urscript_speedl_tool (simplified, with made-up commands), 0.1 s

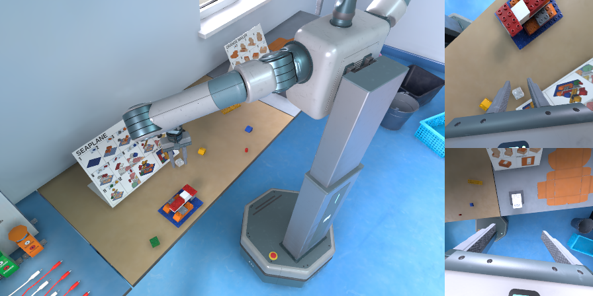R 509 619 1473, 0 100 0, 81 0 59, 128. L -200 1094 900, 1 100 -3, -92 0 -38, 47. Base. Camera 1168, 0 74 67, 100 0 0

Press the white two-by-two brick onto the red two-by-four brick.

right: speedl(in_tool([0.000, 0.000, 0.000, 0.00, 0.00, 0.00]), a=5)
right: rq_move(0)
left: speedl(in_tool([-0.093, -0.049, 0.079, 0.04, -0.09, -0.65]), a=5)
left: rq_move(162)
set_base([0.000, 0.000, 0.00])
